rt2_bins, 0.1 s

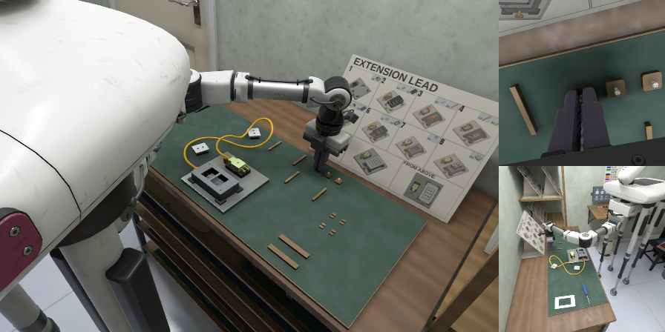R 730 -281 32, 0 2 -100, -39 -92 -2, 4. Base. Camera -12 -348 636, 71 26 -65, 37 -93 2

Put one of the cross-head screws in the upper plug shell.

0 128 128 134 128 128 128 255 128 128 128
